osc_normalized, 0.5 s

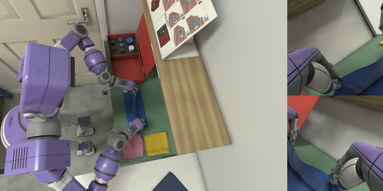R 479 -26 72, 36 39 -85, 78 37 50, 0, tips 14 45 123, 22 50 125, 4 48 126, -12 47 122. L 476 150 72, 47 -19 -86, -85 19 -50, 0, tips 16 -43 124, 22 -51 126, 5 -45 124, -13 -47 122. Base. Camera 364 -247 1113, 15 34 -93, 98 -15 11

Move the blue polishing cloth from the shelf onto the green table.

[-0.110, -0.004, -0.118, 0.049, -0.108, 0.003, 1.00, 0.000, 0.000, 0.000, 0.000, 0.000, 0.000, 0.000, 0.000, 0.000, 0.000, 0.000, 0.000, -0.102, -0.005, -0.117, -0.031, -0.122, -0.013, 1.00, 0.000, 0.000, 0.000, 0.000, 0.000, 0.000, 0.000, 0.000, 0.000, 0.000, 0.000, 0.000, 0.000, 0.000, 0.000]
